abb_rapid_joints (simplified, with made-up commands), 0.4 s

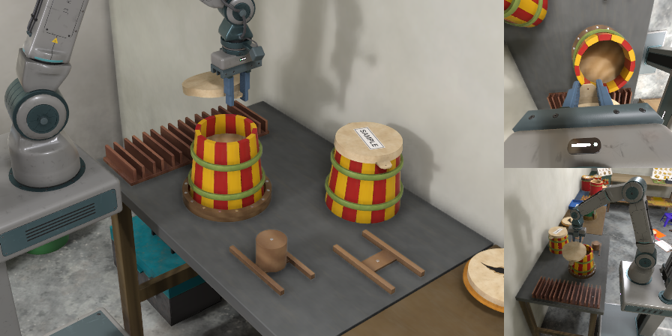R joints 13 18 -5 111 2 51 72, 486 -137 253, 1 0 -100, -100 3 -1, 30. Torso joints 525. Camera -478 -1368 1071, 53 65 -54, 78 -63 1
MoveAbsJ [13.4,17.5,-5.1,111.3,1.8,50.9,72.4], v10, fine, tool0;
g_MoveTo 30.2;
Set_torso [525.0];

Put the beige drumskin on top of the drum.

MoveAbsJ [20.0,16.5,-7.6,114.8,2.8,49.0,62.7], v200, fine, tool0;
g_MoveTo 0.0;
